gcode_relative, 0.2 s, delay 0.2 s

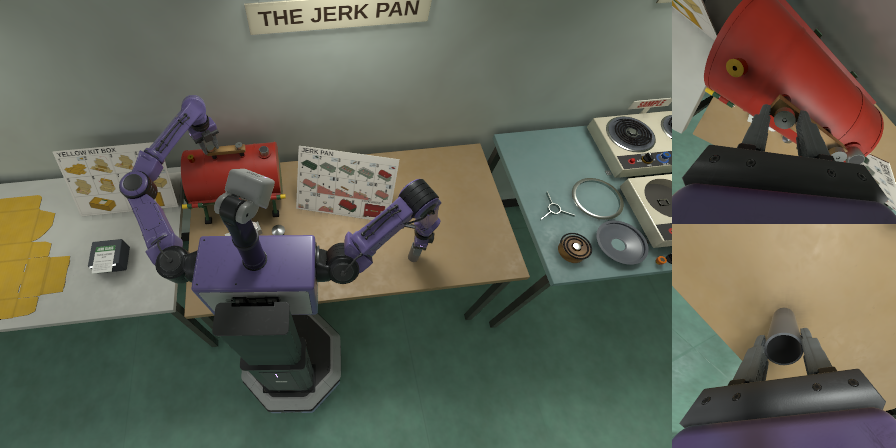R 298 -559 99, 0 0 -100, 98 -21 0, 46. L 617 257 349, 0 0 -100, 58 -81 0, 38. Base. Camera -417 -222 1591, 48 0 -88, -1 -100 0

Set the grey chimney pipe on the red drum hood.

T1 G91 G1 X0.0 Y0.0 Z20.7 A0.0 B0.0 C0.0 S36.1
T2 G91 G1 X-0.1 Y0.4 Z15.9 A0.1 B-0.2 C0.8 S38.1
